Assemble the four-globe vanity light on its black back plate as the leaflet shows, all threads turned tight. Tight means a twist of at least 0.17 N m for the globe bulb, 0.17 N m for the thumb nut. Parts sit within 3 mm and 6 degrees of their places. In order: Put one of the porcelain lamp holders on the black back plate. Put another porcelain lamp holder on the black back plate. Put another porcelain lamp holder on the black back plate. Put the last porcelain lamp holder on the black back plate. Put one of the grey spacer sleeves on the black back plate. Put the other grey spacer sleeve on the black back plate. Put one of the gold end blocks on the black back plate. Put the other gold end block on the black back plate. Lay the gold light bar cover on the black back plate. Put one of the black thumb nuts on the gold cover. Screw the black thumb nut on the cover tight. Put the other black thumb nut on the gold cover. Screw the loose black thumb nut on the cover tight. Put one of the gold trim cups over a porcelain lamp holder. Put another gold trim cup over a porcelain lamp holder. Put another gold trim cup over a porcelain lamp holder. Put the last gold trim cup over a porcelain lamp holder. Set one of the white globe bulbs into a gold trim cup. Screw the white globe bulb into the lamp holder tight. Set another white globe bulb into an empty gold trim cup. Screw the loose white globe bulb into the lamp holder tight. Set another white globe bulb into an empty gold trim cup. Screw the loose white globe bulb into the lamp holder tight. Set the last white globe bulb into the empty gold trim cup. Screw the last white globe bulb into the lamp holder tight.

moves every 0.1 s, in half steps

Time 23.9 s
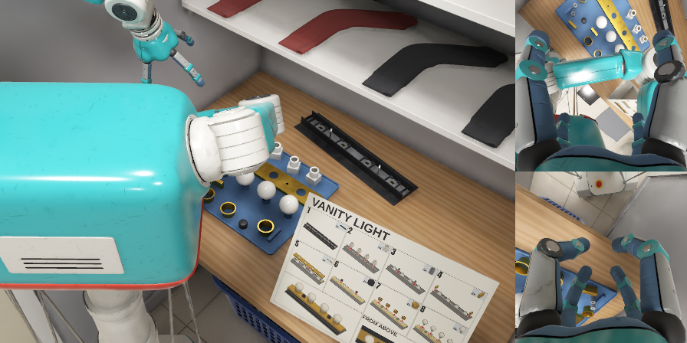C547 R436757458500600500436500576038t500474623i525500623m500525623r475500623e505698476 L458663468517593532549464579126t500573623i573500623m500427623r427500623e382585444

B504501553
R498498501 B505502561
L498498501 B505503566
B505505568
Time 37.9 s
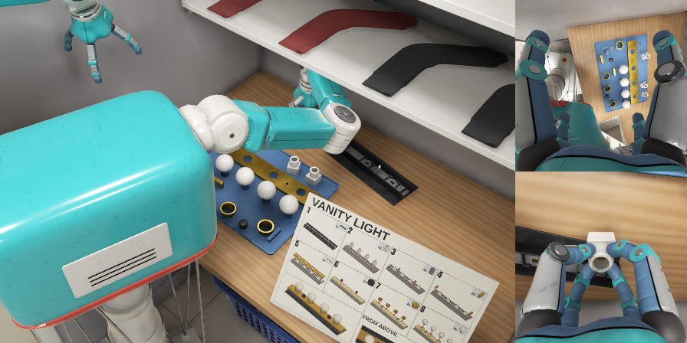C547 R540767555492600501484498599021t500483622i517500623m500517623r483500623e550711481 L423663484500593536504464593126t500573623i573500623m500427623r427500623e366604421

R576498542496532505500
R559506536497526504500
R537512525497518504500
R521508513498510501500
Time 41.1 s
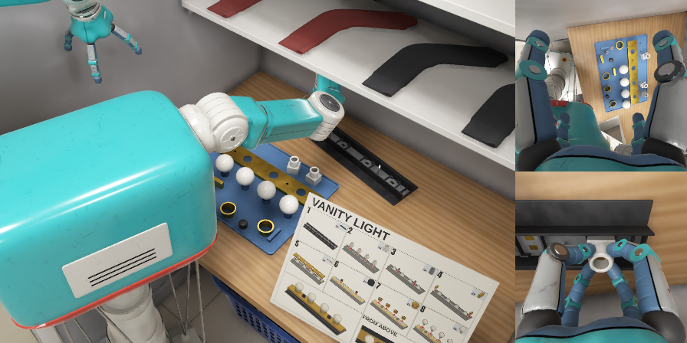C547 R552776565500600501507499600021t500483623i517500623m500517623r482500623e542713492 L423663484500593536504464593126t500573623i573500623m500427623r427500623e366604421

Rt500498500i502500500m500502500r498500500
R500500500t500497500i503500500m500503500r497500500
Rt500496500i504500500m500504500r497500500
Rt500494500i507500500m500506500r494500500
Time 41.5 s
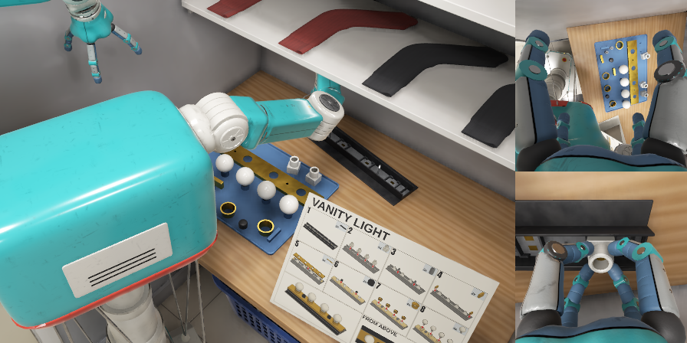C547 R552776565500600501507499600028t500479623i520500623m500520623r479500623e542713493 L423663484500593536504464593126t500573623i573500623m500427623r427500623e366604421

hold
Ri504500500
hold
hold
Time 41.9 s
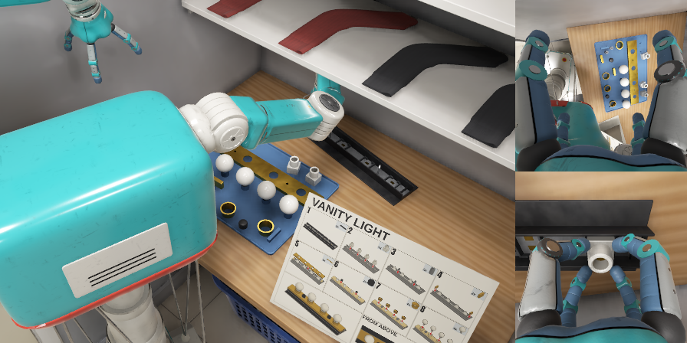C547 R552776565500600501507499600037t500475623i525500623m500525623r475500623e542713493 L423663484500593536504464593126t500573623i573500623m500427623r427500623e366604421

R500488500
R499476498
R495470496500498500500
R487468493500496500500
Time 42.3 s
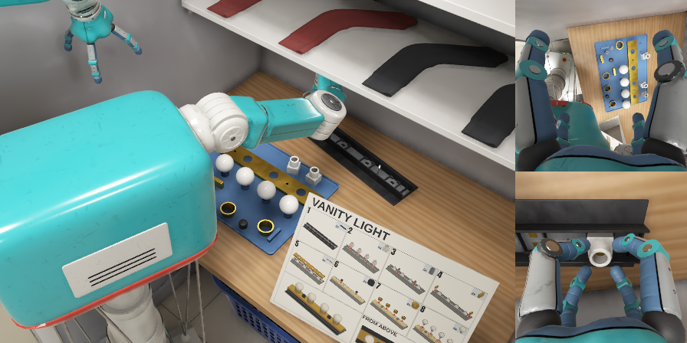C547 R552773565500600501506499600037t500475623i526500623m500525623r474500623e543712492 L423663484500593536504464593126t500573623i573500623m500427623r427500623e366604421

R468476483499490498500
R445488475499484498500
R424496478500480500500
R406496488500478500500
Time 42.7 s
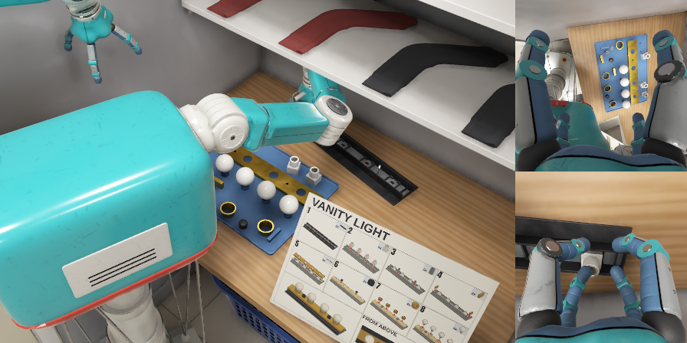C547 R540770560501600501495499600037t500475623i526500623m500525623r474500623e546712487 L423663484500593536504464593126t500573623i573500623m500427623r427500623e366605421

R399498492498478501500
R396498494498478501500
R399498487499478503500
R402496479501480502500
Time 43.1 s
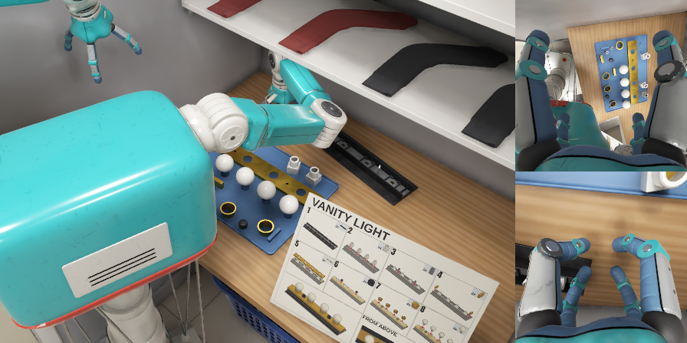C547 R518769558501600501479500598037t500475623i526500623m500525623r474500623e543716488 L422663484500593536504464593126t500573623i573500623m500427623r427500623e366604421

R405498477501482502500
R413496484498484501500
R436496492498490501500
R459498495498494501500
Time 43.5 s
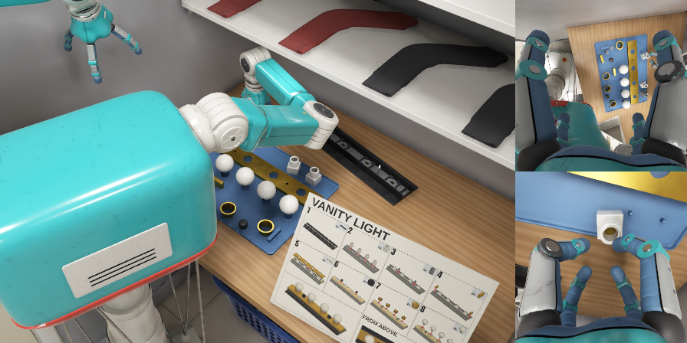C547 R500769554501600500468500595037t500475623i526500623m500525623r474500623e539719491 L422663484500593536504464593126t500573623i573500623m500427623r427500623e366604421

R480498497
hold
hold
hold
R500500496
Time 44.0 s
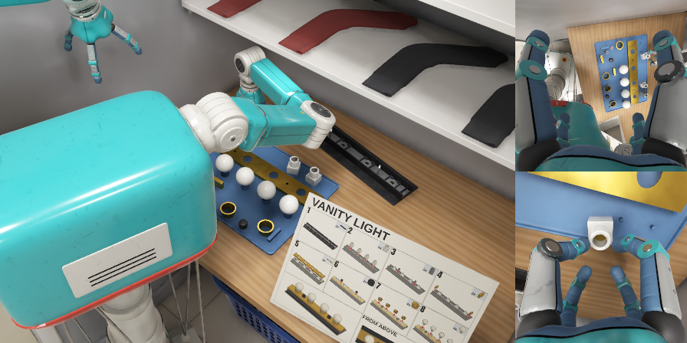C547 R498769554500600500467500594037t500475623i526500623m500525623r474500623e537720492 L423663484500593536504464593126t500573623i573500623m500427623r427500623e366604421

R500504491
R497516486
R494526485501500502500
R496526489
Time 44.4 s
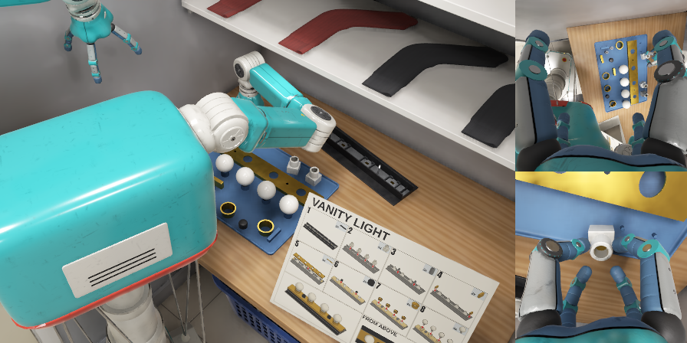C547 R497773551500600500467500594037t500475623i526500623m500525623r474500623e538722490 L423663484500593536504464593126t500573623i573500623m500427623r427500623e366604421

R499520494
R499510498
R499502498
hold
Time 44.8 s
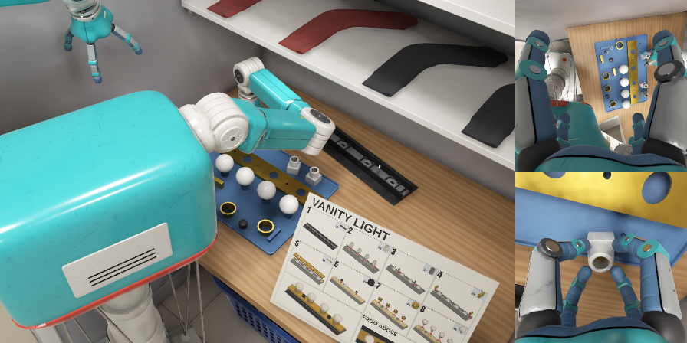C547 R496776551499600500467500594037t500475623i526500623m500525623r474500623e537723489 L422663484500593536504464593126t500573623i573500623m500427623r427500623e366604421

hold
Rt500504500i495500500m500495500r505500500
Rm500494500r506500500
Rt500504500i495500500
Rt500504501i494500500m500494500r506500500
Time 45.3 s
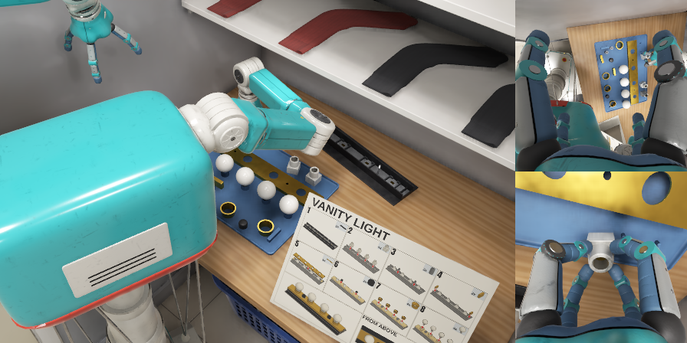C547 R496776551499600500467500594029t500478623i522500623m500521624r479500624e537723489 L422663484500593536504464593126t500573623i573500623m500427623r427500623e366604421

Rt500504501i494500500m500494500r506500500
Rt500505500i494500500m500494500r506500500
Rt500506499i499500499m500499499r501500499
Rt500505497i493500496m500493496r508500496
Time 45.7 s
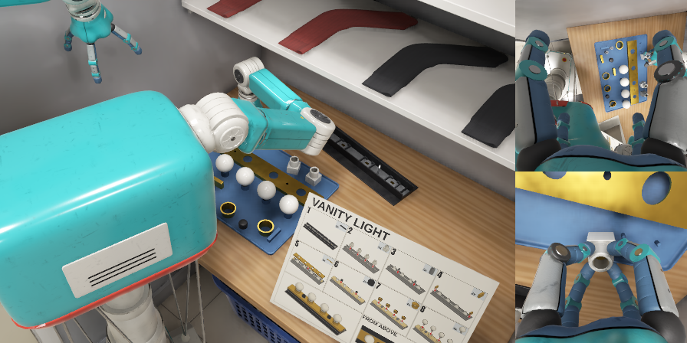C547 R496776551499600500467500594023t500482624i519500624m500518624r482500624e537723489 L422663484500593536504464593126t500573623i573500623m500427623r427500623e366604421

Rt500509496i486500493m500486493r514500493
Rt500512494i481500491m500480490r519500490
R502496499i482500491
R502486499i483500492m500482491
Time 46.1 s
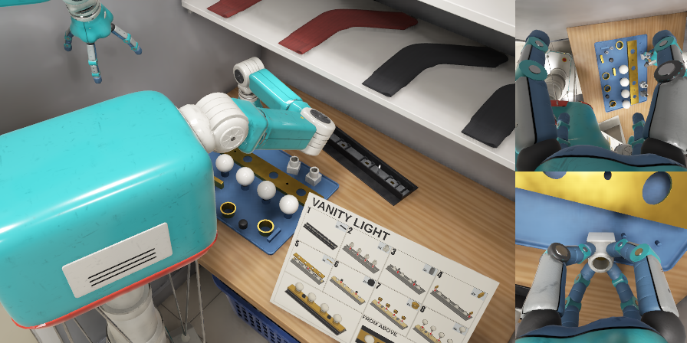C547 R497776551499600500467500594021t500482623i517500623m500517623r483500623e537723489 L422663484500593536504464593126t500573623i573500623m500427623r427500623e366604421

R503472498
R518464495501502502500
R535460490501506502500
R563468481500512504500
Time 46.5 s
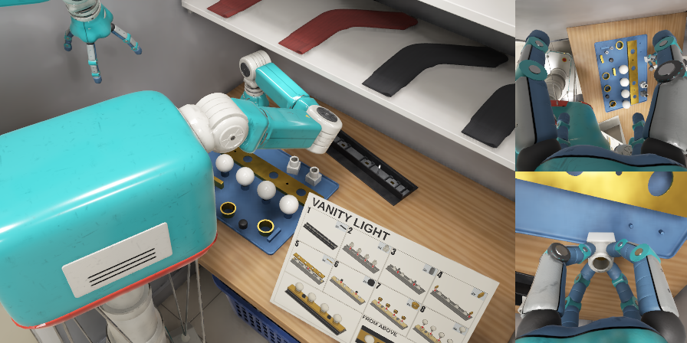C547 R502769549498600501470499595021t500482623i517500623m500517623r483500623e541720488 L422663484500593536504464593126t500573623i573500623m500427623r427500623e366604421

R584480479501516506500
R598486482501518506500
R605488487500518504500
R607490491499516503500
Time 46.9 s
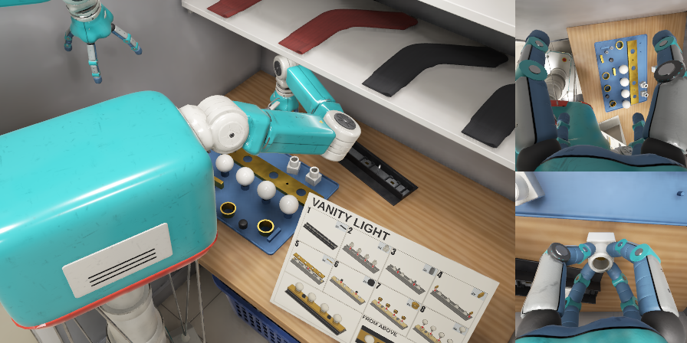C547 R523767546494600501482498598021t500482623i517500623m500517623r483500623e550714477 L423663484500593536504464593126t500573623i573500623m500427623r427500623e366604421

R605490492497516504500
R606492489500518504500
R606496485500516504500
R606498485499514503500
